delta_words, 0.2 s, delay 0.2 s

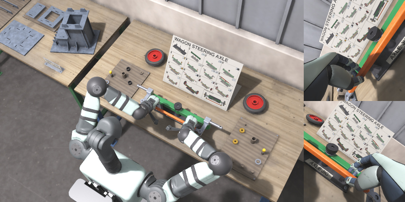R -4 1620 810, -19 94 29, 55 -15 82, 7, tips 13 29 104, 20 50 104, 6 49 105, -8 36 46. L -169 1620 922, -11 97 23, -55 13 -82, 7, tips 13 -29 104, 21 -48 106, 5 -49 105, -8 -37 47. Base. Camera 1743, -10 86 51, 99 11 0

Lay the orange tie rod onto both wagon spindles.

R down 2 tipaway 0 close 7t501514495i499495499m499492496r500500500 L near 1 tipaway 0 close 7t502482493i497510496m500508496r500500500 B500500500
